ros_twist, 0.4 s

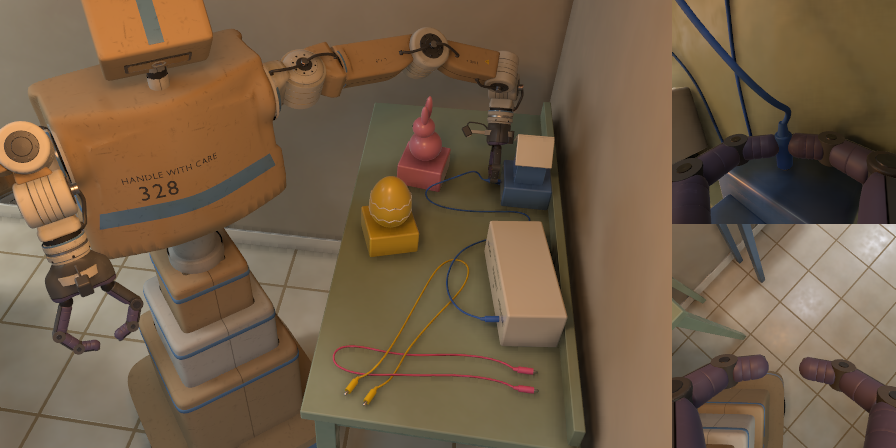R 401 -247 263, 45 1 -90, -2 -100 -2, 22, tips 0 -19 130, 0 19 130. L 210 686 23, 46 -40 -79, -60 51 -61, 5, tips 0 11 127, 0 -11 128. Base. Camera 1087 -243 1056, -64 36 -68, 51 86 -2

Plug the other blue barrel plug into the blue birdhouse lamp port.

right_twist: {linear: {x: 0.000, y: 0.001, z: 0.000}, angular: {x: 0.00, y: 0.00, z: 0.00}}
right_gripper: {position: 0.022}
right_thumb: {thumb_x: 0.000, thumb_y: 0.000, thumb_z: 0.000}
right_index: {index_x: 0.000, index_y: 0.000, index_z: 0.000}
left_twist: {linear: {x: 0.002, y: 0.004, z: -0.001}, angular: {x: 0.00, y: 0.00, z: 0.00}}
left_gripper: {position: 0.000}
left_thumb: {thumb_x: 0.000, thumb_y: 0.000, thumb_z: 0.000}
left_index: {index_x: 0.000, index_y: 0.000, index_z: 0.000}
cmd_vel: {linear: {x: 0.000, y: 0.000}, angular: {z: 0.000}}
